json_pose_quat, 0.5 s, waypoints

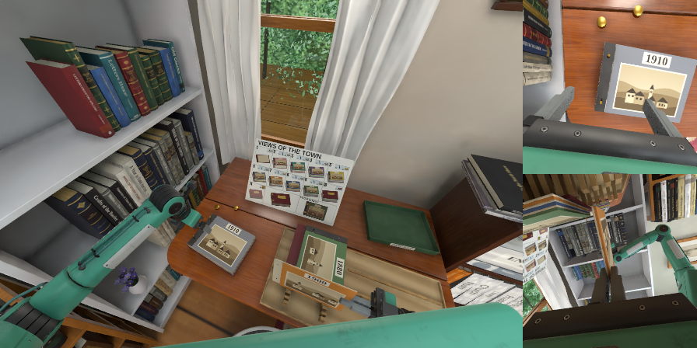R 245 -233 157, 48 88 -3, -87 48 5, 4. L 543 210 121, 20 -15 -97, -58 -82 0, 110. Base. Head -6 45. Camera 136 19 775, 70 -9 -71, -10 -99 2
{"right": {"position": [0.245, -0.233, 0.157], "rotation": [0.588, -0.349, 0.629, 0.369], "gripper": 0.004}, "left": {"position": [0.543, 0.210, 0.121], "rotation": [0.040, 0.945, -0.301, 0.120], "gripper": 0.110}, "base": [0.000, 0.000, 0.000], "head": [-0.104, 0.787]}

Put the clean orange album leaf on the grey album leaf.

{"right": {"position": [0.304, -0.167, 0.205], "rotation": [0.418, -0.173, 0.811, 0.371], "gripper": 0.000}, "head": [-0.105, 0.790]}
